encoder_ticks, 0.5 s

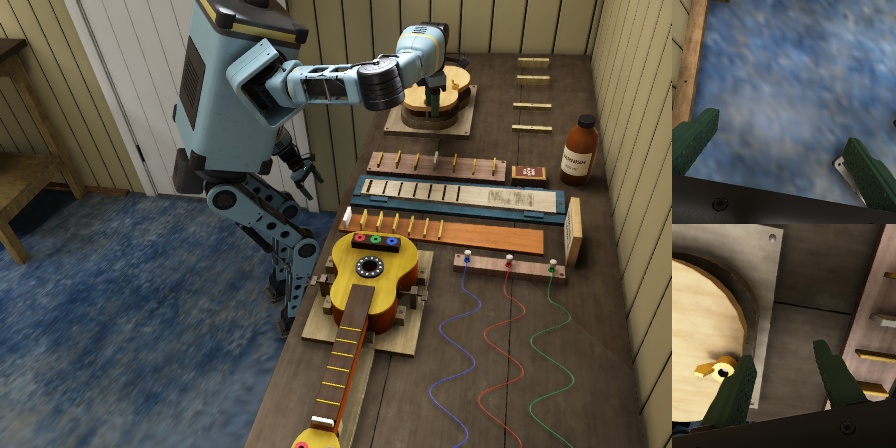R joints 139 60 -113 107 -79 85 59, 477 -334 997, 0 0 -100, -25 -97 0, 51. L joints 25 3 26 25 -112 35 49, 259 272 360, 38 -36 -85, -70 -72 -1, 110. Torso joints 423. Base. Camera -224 -1560 1825, 22 72 -66, 92 -37 -10
3633,2734,765,3270,1148,3018,2715,51,2330,2085,2348,2338,779,2447,2603,110,423,0,0,2048

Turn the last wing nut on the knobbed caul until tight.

3638,2748,766,3300,1147,3021,2729,51,2331,2085,2349,2338,780,2447,2603,110,423,0,0,2048
